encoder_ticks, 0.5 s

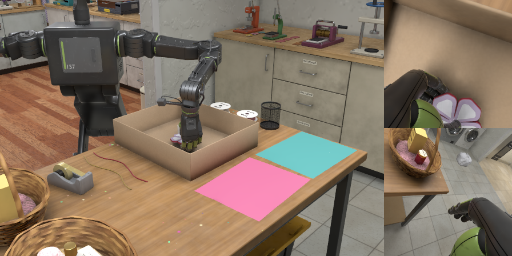R joints 70 79 -44 130 -104 88 -133, 398 -310 244, 0 0 -100, 100 0 0, 96, tips 15 -12 123, 21 106 124, 4 106 125, -13 107 122, -28 104 102. L joints 80 75 -93 94 92 -86 32, 353 413 42, -71 -18 -68, -67 -16 73, 31, tips 15 -24 124, 21 -70 125, 4 -69 125, -13 -70 122, -28 -72 110. Torso joints 377. Camera 1760 454 699, -92 0 -40, 0 100 -1
2847,2947,1547,3531,869,3051,540,96,15,-12,123,21,106,124,4,106,125,-13,107,122,-28,104,102,2956,2901,994,3115,3094,1072,2417,31,15,-24,124,21,-70,125,4,-69,125,-13,-70,122,-28,-72,110,377

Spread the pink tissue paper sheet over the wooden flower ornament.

2847,2947,1547,3531,869,3051,540,96,15,-12,123,21,106,124,4,106,125,-13,107,122,-28,104,102,2957,2917,1005,3146,3045,1128,2437,30,15,-24,124,21,-70,125,4,-69,125,-13,-70,122,-28,-72,110,377
